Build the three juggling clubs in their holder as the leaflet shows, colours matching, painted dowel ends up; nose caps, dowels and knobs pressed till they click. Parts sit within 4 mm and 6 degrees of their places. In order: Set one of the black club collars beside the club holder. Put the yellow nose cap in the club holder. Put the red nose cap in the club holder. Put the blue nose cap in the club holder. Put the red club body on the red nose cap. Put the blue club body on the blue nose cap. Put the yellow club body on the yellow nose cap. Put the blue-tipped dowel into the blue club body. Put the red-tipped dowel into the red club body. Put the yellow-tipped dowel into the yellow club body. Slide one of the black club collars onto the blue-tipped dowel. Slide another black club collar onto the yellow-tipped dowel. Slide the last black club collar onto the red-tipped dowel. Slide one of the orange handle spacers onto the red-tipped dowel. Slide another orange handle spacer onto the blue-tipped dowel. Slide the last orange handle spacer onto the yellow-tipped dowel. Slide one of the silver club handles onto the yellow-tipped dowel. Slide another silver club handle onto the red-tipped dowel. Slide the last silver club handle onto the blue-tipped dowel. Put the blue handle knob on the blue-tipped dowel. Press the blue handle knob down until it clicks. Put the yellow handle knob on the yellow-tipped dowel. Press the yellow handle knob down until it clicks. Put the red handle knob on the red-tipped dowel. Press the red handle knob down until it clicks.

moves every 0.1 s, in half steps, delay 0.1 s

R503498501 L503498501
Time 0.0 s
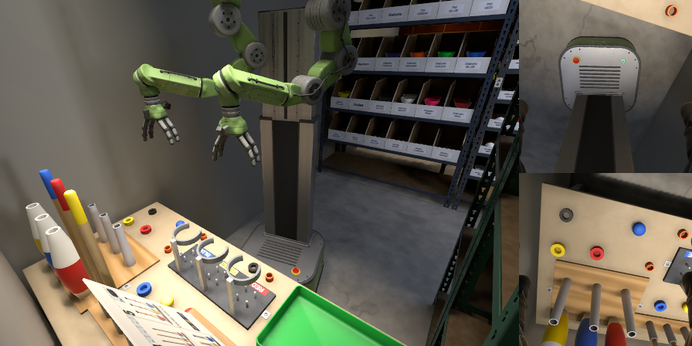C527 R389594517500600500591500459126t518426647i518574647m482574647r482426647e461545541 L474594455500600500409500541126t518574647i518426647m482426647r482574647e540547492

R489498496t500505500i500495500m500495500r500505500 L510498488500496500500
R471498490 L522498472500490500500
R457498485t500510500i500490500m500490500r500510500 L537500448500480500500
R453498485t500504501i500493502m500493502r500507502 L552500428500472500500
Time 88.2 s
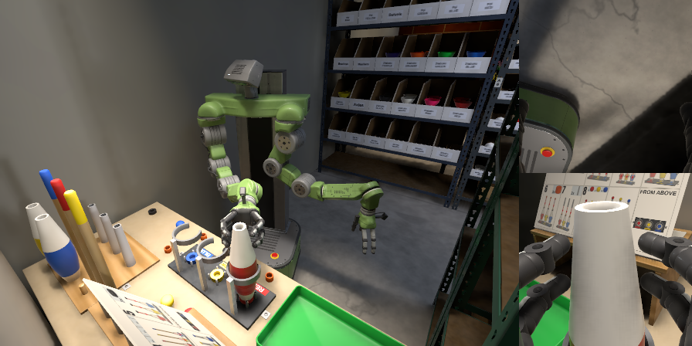C527 R480626391493500400400501507055t519464646i518535646m482538646r482461647e456659520 L607712478500600500500500400126t518574647i518426647m482426647r482574647e546663522

R480494581500502500500
R455492571t500497500i500503500m500503500r500498500
R423494542503504501500t500494500i500506500m500506500r500495500
R401494515504506500500
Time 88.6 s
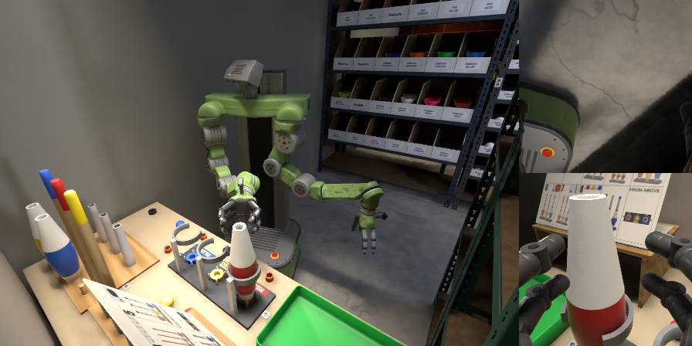C527 R473626406492501400400500508063t519461646i518539647m482539646r482460646e451664531 L607712478499600500500500400126t518574647i518426647m482426647r482574647e546663522

R390492503504506498500
R389490501502506499500
R390492503500506500500
R389494505500506500500
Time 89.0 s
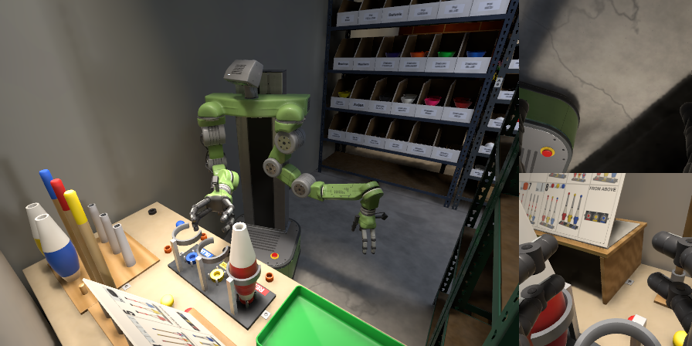C527 R450625407488503401401501512072t519456646i518544647m482544646r482456646e443664533 L607712478500600500500500400126t518574647i518426647m482426647r482574647e546663522

R390494507500508500500
R393496510498508501500
R393496513498508501500
R392498515500508500500
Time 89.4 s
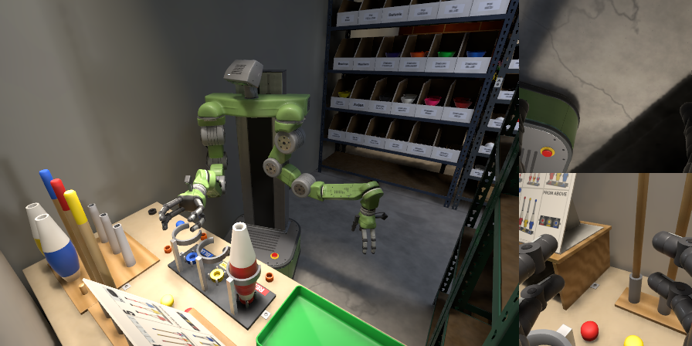C527 R426624408484503401401500516072t519456646i518544647m482544646r482456646e436665534 L607712478500600500500500400126t518574647i518426647m482426647r482574647e546663522

R392496515500508500500
R393498517500506500500
R392498520500506500500
R392498521500508500500
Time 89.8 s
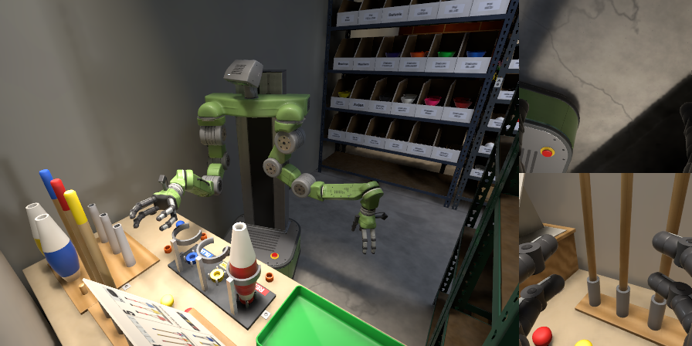C527 R402624411479503402402500521072t519456646i518544647m482544646r482456646e429664535 L607712478500600500500500400126t518574647i518426647m482426647r482574647e546663522

R393498523500508500500
R392500526500508500500
R393500528498510501500
R396500529498512501500
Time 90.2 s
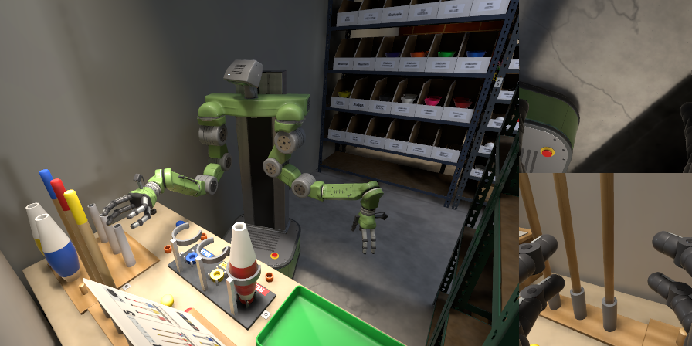C527 R379624416474503404404500526072t519456646i518544647m482544646r482456646e422663535 L607712478500600500500500400126t518574647i518426647m482426647r482574647e546663522

R395500531498512501500
R396500533498510501500
R396502533498510501500
R398500532498510501500
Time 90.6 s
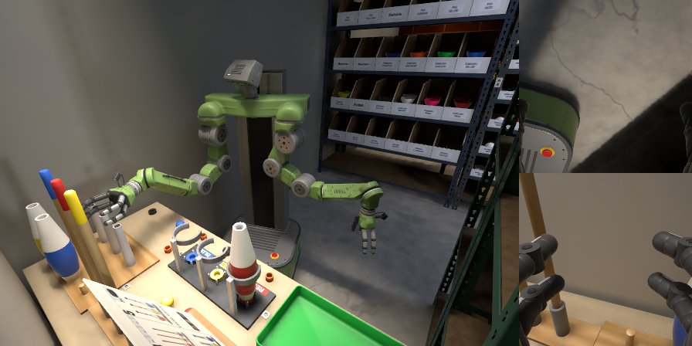C527 R356624423467501406406500533072t519456646i518544647m482544646r482456646e414662535 L607712478500600500500500400126t518574647i518426647m482426647r482574647e546663522

R399498534498510501500
R404498531498510501500
R419498526500508500500
R437496522500506500500
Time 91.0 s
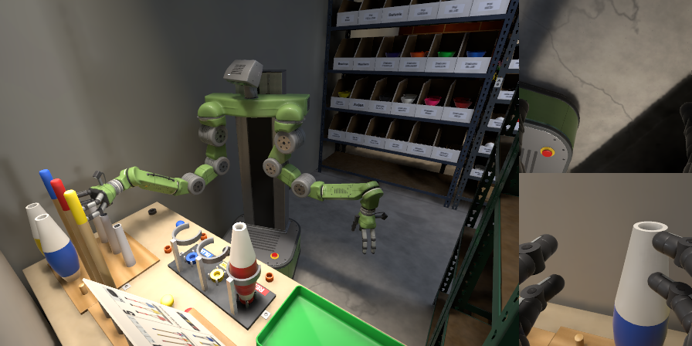C527 R334624429460500408408500540072t519456646i518544647m482544646r482456646e405660535 L607712478500600500500500400126t518574647i518426647m482426647r482574647e546663522

R467498514
R492498506
hold
hold
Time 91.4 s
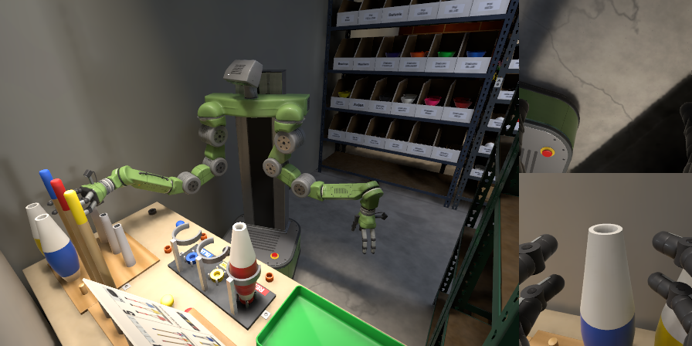C527 R328624431459500409409500541072t519456646i518544647m482544646r482456646e403659535 L607712478500600500500500400126t518574647i518426647m482426647r482574647e546663522

hold
hold
hold
R503500501
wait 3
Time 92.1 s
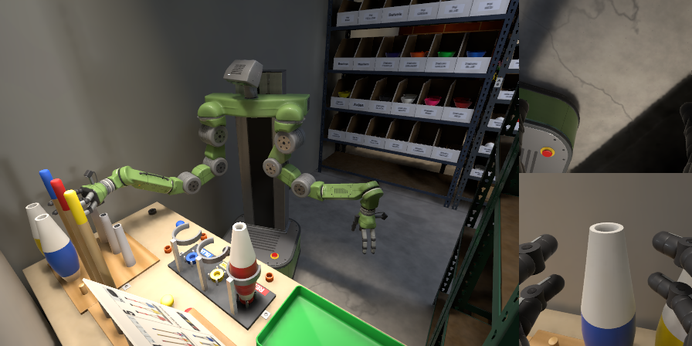C527 R328624431459500409409500541072t519456646i518544647m482544646r482456646e404660535 L607712478500600500500500400126t518574647i518426647m482426647r482574647e546663522

R491512482t500501500i500499500m500499500r500501500
R482524462t500502500i500498500m500498500r500502500
R478530455t500504500i500495500m500494500r500506500
R480528459t500502500i500498500m500498500r500502500
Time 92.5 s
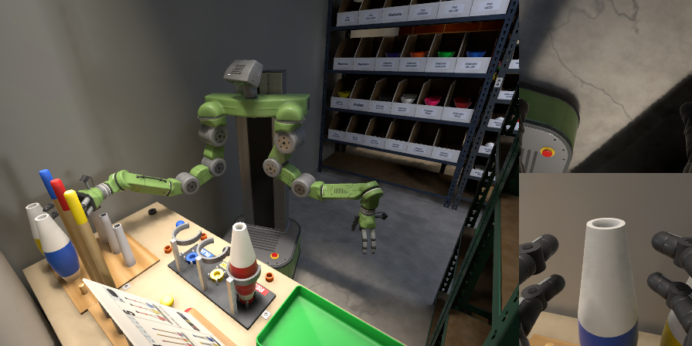C527 R325628424459500409409500541068t519458646i518542647m482542646r482458646e401659531 L607712478500600500500500400126t518574647i518426647m482426647r482574647e546663522

R484522468t500503500i500496500m500496500r500504500
R489514478
R495506489t500508500i500492500m500492500r500508500
Rt500512500i500488500m500488500r500512500
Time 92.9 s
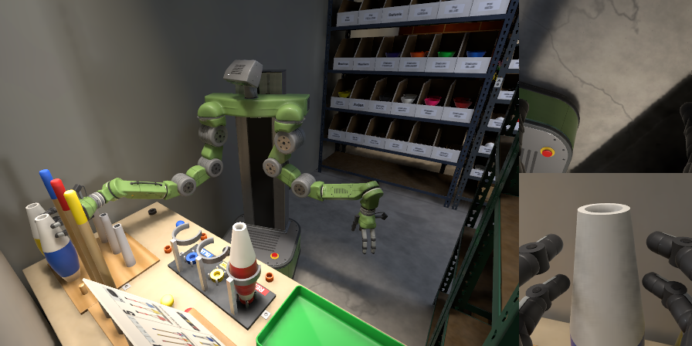C527 R322632419459500409409500541060t519462646i518538647m482538646r482462646e399657528 L607712478500600500500500400126t518574647i518426647m482426647r482574647e546663522

Rt500512500i500488500m500488500r500512500
R501500502t500500499i500497499m500496500r500504500
Rt500500499i500496498m500492498r500508498
Rm500491498r500509498
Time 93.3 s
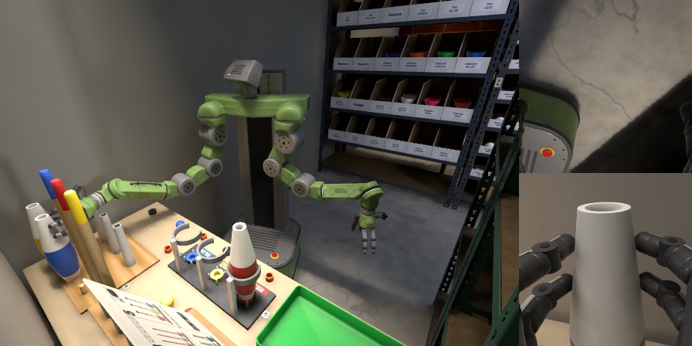C527 R322632419459500409409500541043t519469646i518529646m482534647r482465647e399657528 L607712478500600500500500400126t518574647i518426647m482426647r482574647e546663522

hold
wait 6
R501476502t500504499i500493498m500487497r500514497
R503448501t500516496i500476492m500470491r500531491
R509418500498498501500t500528489i500460481m500454479r500547479
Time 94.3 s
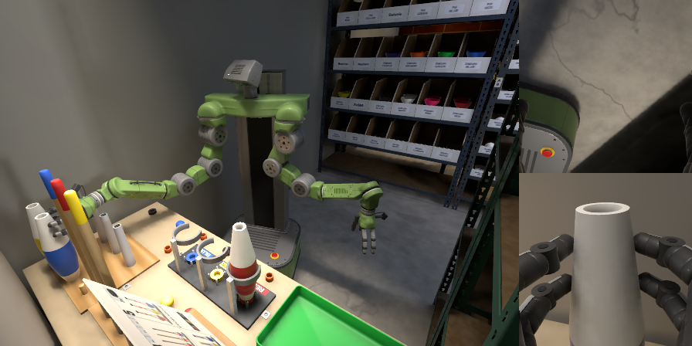C527 R322627419459500409409500541039t519471645i518527645m482533646r482466647e398655527 L607712478500600500500500400126t518574647i518426647m482426647r482574647e546663522

R522410500t500530487i500457478m500450475r500551474
R554424496500494500500t500530487r500551474
R583448493500492500500
R598464490500492500500
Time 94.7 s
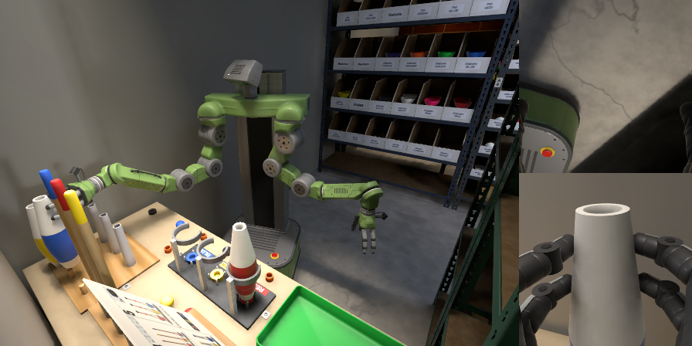C527 R333612417462500407407500538037t519473645i518526645m482532646r482467646e401650526 L607712478500600500500500400126t518574647i518426647m482426647r482574647e546663522

R601470488500494500500
R603472487
R602472490
R603470496
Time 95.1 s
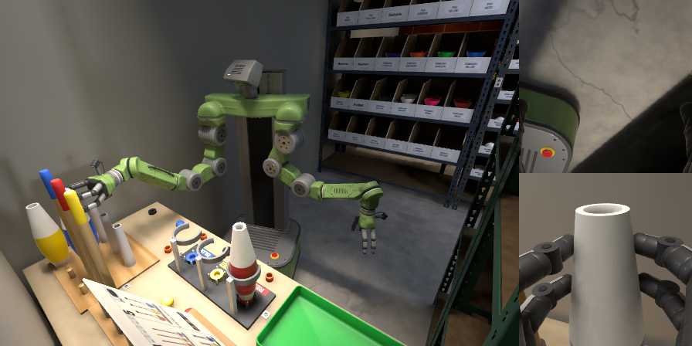C527 R358606415464500407407500536037t519473645i518526645m482532646r482467646e411651526 L607712478500600500500500400126t518574647i518426647m482426647r482574647e546663522

R602468504500498500500
R601470511
R601470515e541506507
R599470520500498500500e539506507
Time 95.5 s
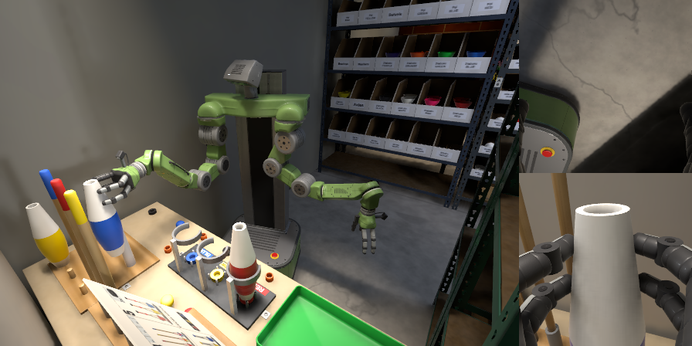C527 R378600416465500406406500535037t519473645i518526645m482532646r482467646e421652528 L607712478500600500500500400126t518574647i518426647m482426647r482574647e546663522

R599470525499496498500e538502510
R598470528e539500512
R597472530500498500500e540502509 Le500498500
R596474533
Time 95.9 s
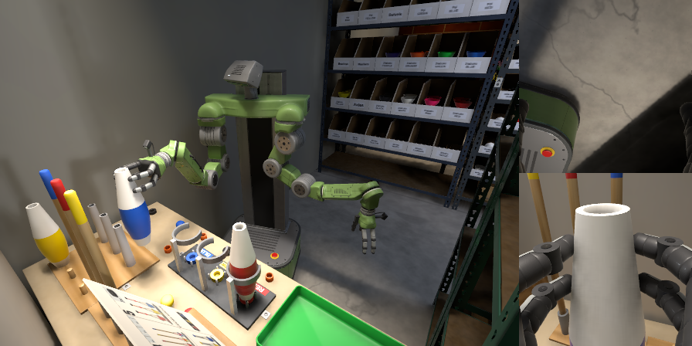C527 R400594422466500406406500534037t519473645i518526645m482532646r482467646e430653530 L607712478500600500500500400126t518574647i518426647m482426647r482574647e546663522

R596476533
R599478534500498500500
R595488534
R576518527
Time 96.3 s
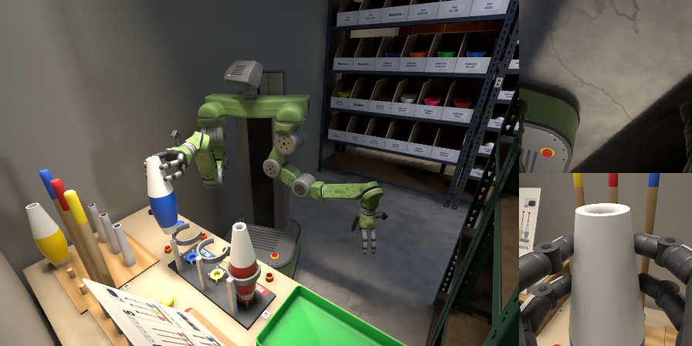C527 R421590429467500406406500533037t519473645i518526645m482532646r482467646e439653533 L607712478500600500500500400126t518574647i518426647m482426647r482574647e546663522

R554554520
R527578509
R506588504
R498578501
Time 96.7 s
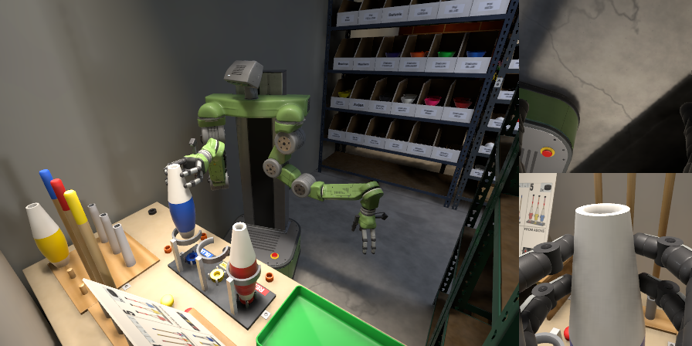C527 R429605432467500406406500533037t519473645i518526645m482532646r482467646e441662542 L607712478500600500500500400126t518574647i518426647m482426647r482574647e546663522

R498558501
R498532501
hold
hold
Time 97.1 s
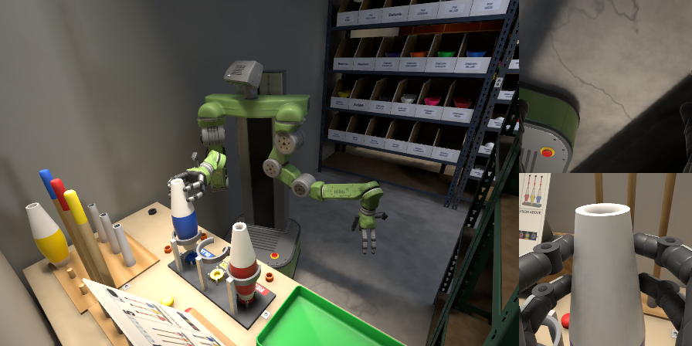C527 R428613432467500406406500533037t519473645i518526645m482532646r482467646e440666546 L607712478500600500500500400126t518574647i518426647m482426647r482574647e546663522

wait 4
R497498504
hold
hold
hold
R496500502
R496506500502500499500
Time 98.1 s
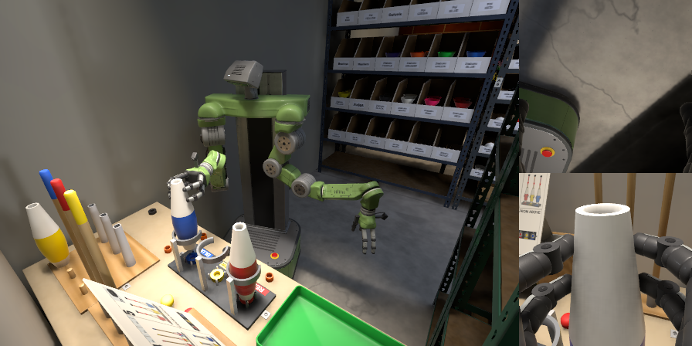C527 R428613432467500406406500533037t519473645i518526645m482532646r482467646e440666546 L607712478500600500500500400126t518574647i518426647m482426647r482574647e546663522

R496520502
R497534504
R499542503
R498546501
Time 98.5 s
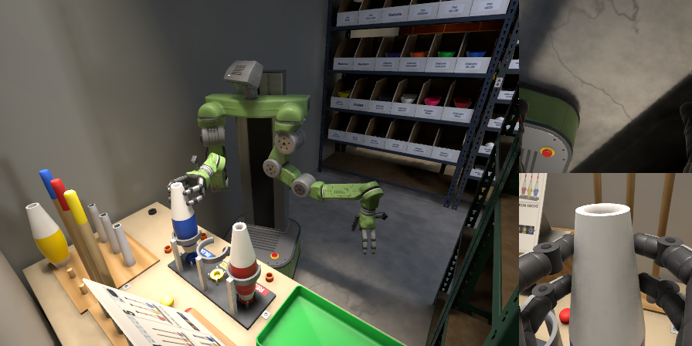C527 R428618432467501406406500533037t519473645i518526645m482532646r482467646e439669549 L607712478500600500500500400126t518574647i518426647m482426647r482574647e546663522

R498538501
R499526503
R499512503
hold
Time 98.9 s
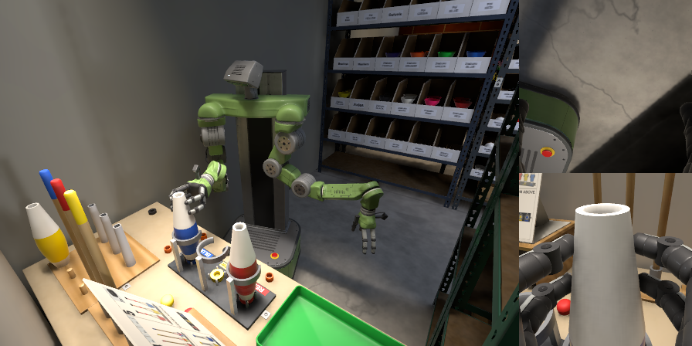C527 R428626432467501406406500533037t519473645i518526645m482532646r482467646e439671552 L607712478500600500500500400126t518574647i518426647m482426647r482574647e546663522

R499500503
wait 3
Rt500515495i500477492m500472492r500528492
Rt499500500i500499500m500499500r500501500
Rt500499500i500501500m500501500r500499500
Rt500499500i500501500m500501500r500499500
Rt500499500i500501500m500501500r500499500
Rt500498500i500502500m500502500r500498500
Rt500494501i500507501m500504500r500496500
Rt500494501i500508501r500497500
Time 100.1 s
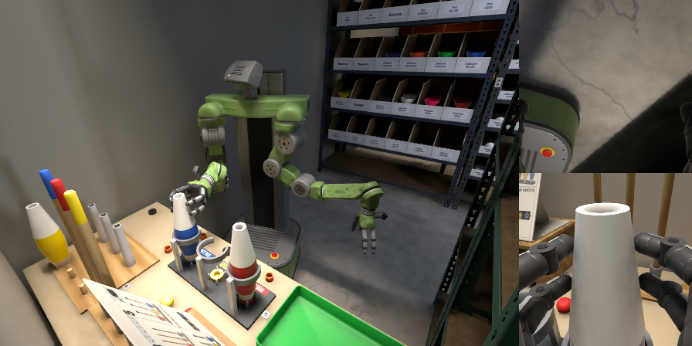C527 R428626432467501406406500533044t518469645i518530645m482536646r482463646e439671552 L607712478500600500500500400126t518574647i518426647m482426647r482574647e546663522

Ri500506501m500502500r500499500
Rm500499500r500502500
R504498518t500497500i500503500m500501500r500500501
R515498548r500499500
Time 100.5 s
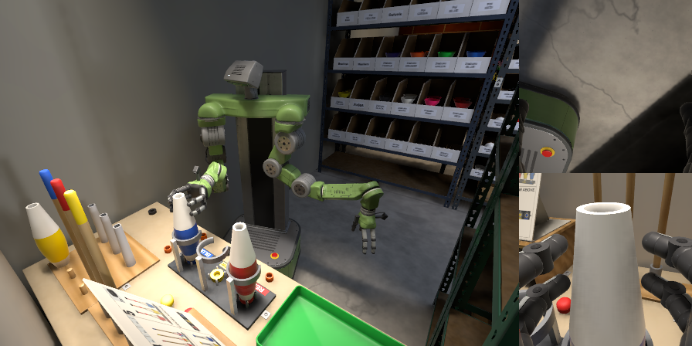C527 R428626432467501406406500533056t518464646i518536646m482538646r482462646e439671554 L607712478500600500500500400126t518574647i518426647m482426647r482574647e546663522

R518492573500502500500r500499500
R509482582500508500500
R484464568499516498500t500495500i500506500m500505500r500495500
R452446539500526500500
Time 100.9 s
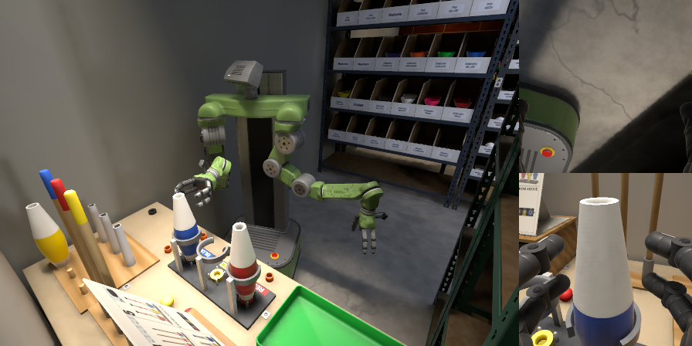C527 R430624447464501407407500536061t518461646i518538646m482539646r482461647e437672563 L607712479500600500500500400126t518574647i518426647m482426647r482574647e546663522

R429436515502532499500
R421436498504534498500
R419440489504532498500
R415446481505530496500
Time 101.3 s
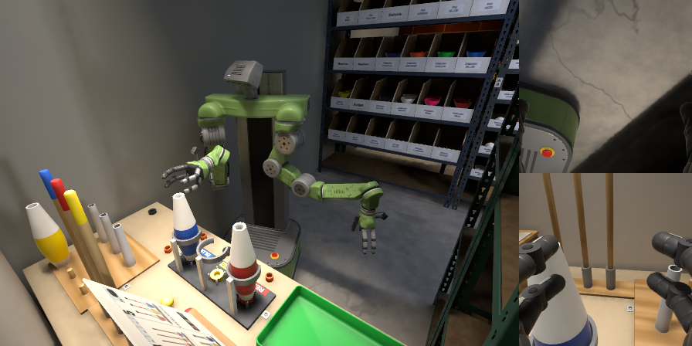C527 R415611450444503417417500556071t518457646i518544646m482543646r482456647e440666549 L607712478500600500500500400126t518574647i518426647m482426647r482574647e546663522

R411458477505528496500
R407470474505524496500
R404486478503518496500
R402500481503512496500
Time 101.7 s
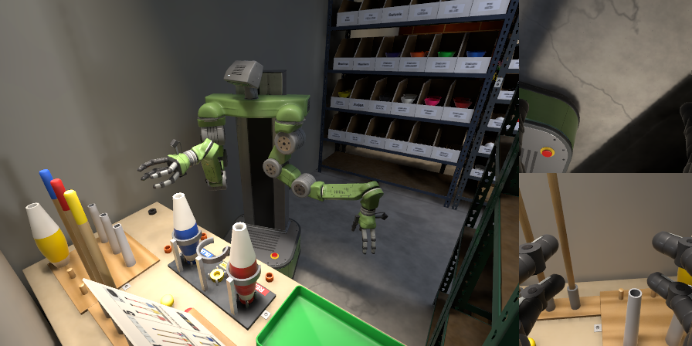C527 R395603444429507430429500571071t518457646i518544646m482543646r482456647e437658535 L607712478500600500500500400126t518574647i518426647m482426647r482574647e546663522

R400514487502508499500
R401524493498506501500
R401528497497506504500
R402528499495504504500
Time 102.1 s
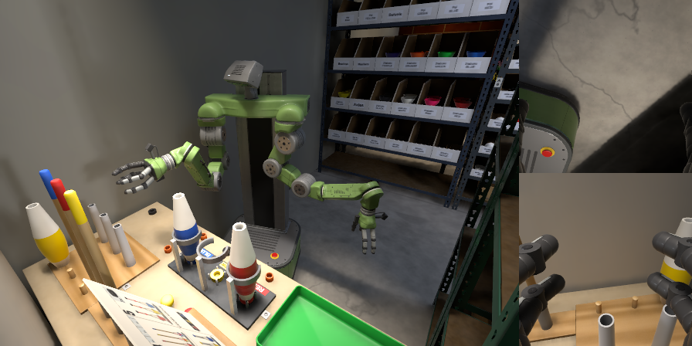C527 R374607441425508434434500575071t518457646i518544646m482543646r482456647e429659534 L607712478500600500500500400126t518574647i518426647m482426647r482574647e546663522

R401530502495504504500e470510512
R400532505495504504500
R401530506495506504500
R401530506495506504500
